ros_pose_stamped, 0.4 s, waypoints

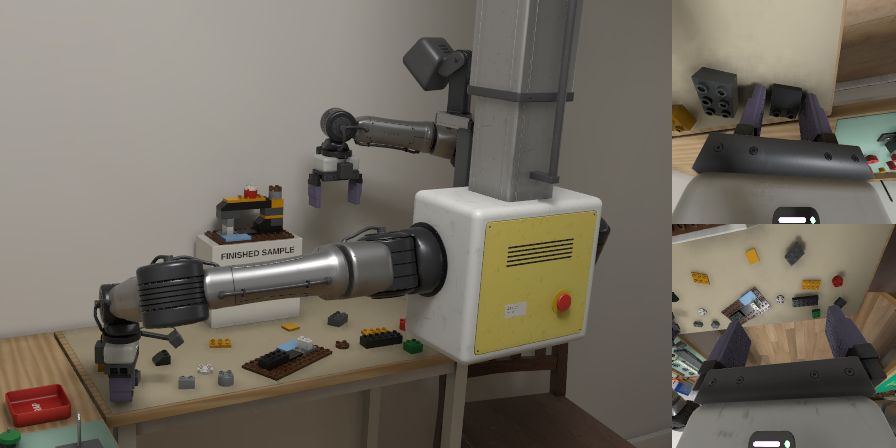R 528 37 311, 0 0 -100, 0 -100 0, 94. L 365 592 19, 0 0 -100, -91 42 0, 43. Base. Camera -1098 1057 734, 82 -52 -24, -52 -85 5
right_pose: {position: {x: 0.5281, y: 0.0371, z: 0.3105}, orientation: {x: -1.000, y: 0.000, z: 0.000, w: 0.000}}
right_gripper: {position: 0.0940}
left_pose: {position: {x: 0.3650, y: 0.5918, z: 0.0189}, orientation: {x: 0.537, y: -0.844, z: 0.000, w: 0.001}}
left_gripper: {position: 0.0433}
base: {forward: 0.0000, left: 0.0000, turn_left: 0.000}

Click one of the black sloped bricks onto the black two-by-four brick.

right_pose: {position: {x: 0.5282, y: 0.0370, z: 0.3106}, orientation: {x: -1.000, y: 0.000, z: 0.000, w: 0.000}}
left_pose: {position: {x: 0.3649, y: 0.5917, z: 0.0192}, orientation: {x: 0.537, y: -0.844, z: 0.000, w: 0.001}}
left_gripper: {position: 0.0052}
